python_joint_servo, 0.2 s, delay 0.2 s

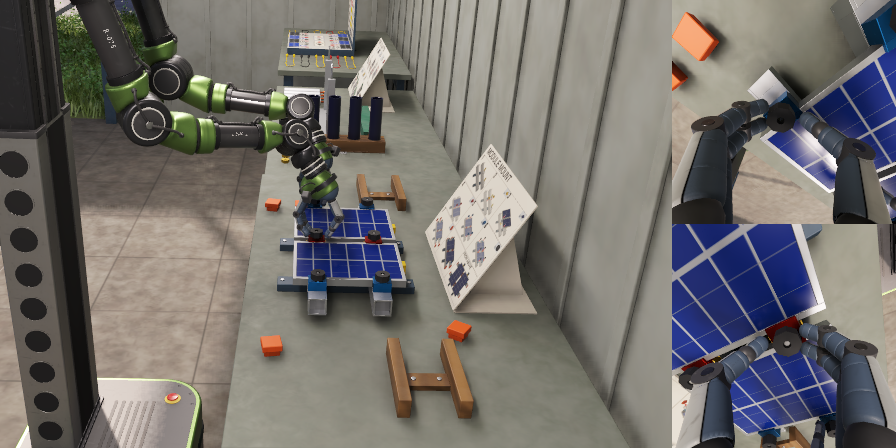R joints -23 12 72 -32 -57 -126, 563 -71 102, 0 0 -100, -94 34 0, 34, tips 0 -26 145, 12 25 146, -12 25 146. L joints -4 9 76 31 -57 127, 561 141 102, 0 0 -100, 69 -73 0, 35, tips 0 26 146, 12 -25 147, -12 -25 147. Torso joints 837. Base. Camera 519 -1685 845, 5 91 -41, 100 -3 5
right.servo_j([-0.398, 0.203, 1.263, -0.552, -0.986, -2.200])
right.gripper.move(0.034)
right.move_thumb(0.000, -0.026, 0.145)
right.move_index(0.012, 0.025, 0.146)
right.move_middle(-0.012, 0.025, 0.146)
left.servo_j([-0.065, 0.150, 1.334, 0.547, -1.003, 2.208])
left.gripper.move(0.035)
left.move_thumb(0.000, 0.026, 0.146)
left.move_index(0.012, -0.025, 0.147)
left.move_middle(-0.012, -0.025, 0.147)
torso.move(0.837)
base.move(0.000, 0.000, 0.000)

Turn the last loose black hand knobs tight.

right.servo_j([-0.405, 0.214, 1.248, -0.586, -1.028, -2.117])
right.gripper.move(0.022)
right.move_thumb(0.000, -0.021, 0.145)
right.move_index(0.012, 0.021, 0.146)
right.move_middle(-0.012, 0.020, 0.146)
left.servo_j([-0.055, 0.160, 1.322, 0.583, -1.048, 2.124])
left.gripper.move(0.021)
left.move_thumb(0.000, 0.019, 0.146)
left.move_index(0.012, -0.017, 0.147)
left.move_middle(-0.012, -0.017, 0.147)
